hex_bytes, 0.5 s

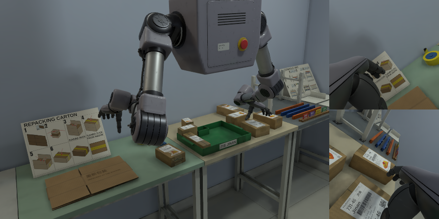R 556 622 1592, 0 100 0, 92 0 40, 96, tips 15 -32 111, 28 124 112, 5 126 113, -18 126 109, -43 119 90. L -258 427 1126, -15 95 27, 47 31 -83, 96, tips 15 12 123, 26 -105 124, 5 -106 125, -16 -106 122, -40 -102 103. Base. Camera 1548, -2 32 95, 100 6 0

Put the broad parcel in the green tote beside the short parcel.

7FA7FB9E58008008000007FC86E8368027C48148007E2804800800800800800800800800800800800800000800800800800800800800800800800800800800800800800800800
